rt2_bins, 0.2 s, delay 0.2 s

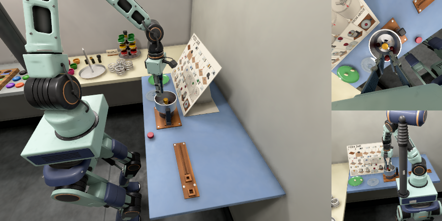R 351 206 959, 0 1 -100, -41 -91 -1, 19. Base. Camera 320 -415 1435, 6 71 -70, 99 -14 -5

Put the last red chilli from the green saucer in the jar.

0 128 127 121 128 128 128 221 128 128 128
